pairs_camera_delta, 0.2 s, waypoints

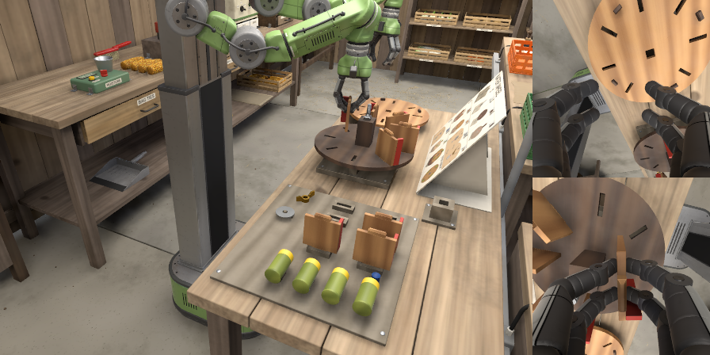R 241 -206 1156, -2 86 51, -97 -13 18, 1, tips 18 -8 145, 18 9 145, -18 9 146, -18 -9 145. L 425 -440 1496, -11 90 43, 69 38 -61, 50, tips 18 33 147, 18 -33 147, -18 -33 147, -18 33 147. Base. Camera 1414, 1 -86 -52

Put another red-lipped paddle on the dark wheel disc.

R: position x=+7 y=-14 z=+30 rotation rx=+0.3 ry=-7.4 rz=-4.2 grip=-1 thumb thumb_x=+0 thumb_y=+0 thumb_z=+0 index index_x=+0 index_y=+1 index_z=+0 middle middle_x=+0 middle_y=+1 middle_z=+1 | L: position x=+0 y=+0 z=+0 rotation rx=-0.1 ry=+0.0 rz=+0.0 grip=+1 thumb thumb_x=+0 thumb_y=+0 thumb_z=+0 middle middle_x=+0 middle_y=+0 middle_z=+0 ring ring_x=+0 ring_y=+0 ring_z=+0 | base forward=+0 left=+0 turn_left=+0.0
